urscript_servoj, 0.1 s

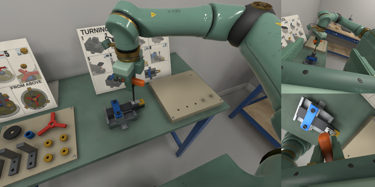R joints 100 32 -91 106 -122 110 -8, 443 -113 143, 0 0 -100, 72 -69 0, 17. L joints 34 57 1 113 -65 86 -64, 393 228 355, 5 -100 -7, -99 -5 12, 110. Torso joints 360. Base. Head -21 50. Camera 130 -28 482, 60 -23 -76, -36 -93 0
servoj([1.7402, 0.5547, -1.5820, 1.8480, -2.1317, 1.9278, -0.1395]) # right
rq_move(215) # right
servoj([0.5992, 0.9887, 0.0179, 1.9679, -1.1401, 1.5019, -1.1233]) # left
rq_move(0) # left
set_torso([0.360])
set_base([0.000, 0.000, 0.0000])
set_head([-0.3721, 0.8699])

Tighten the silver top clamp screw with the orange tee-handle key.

servoj([1.7379, 0.5553, -1.5832, 1.8494, -2.1339, 1.9232, -0.1422]) # right
rq_move(255) # right
servoj([0.6004, 0.9884, 0.0168, 1.9668, -1.1404, 1.5023, -1.1236]) # left
set_base([0.000, 0.000, -0.0003])
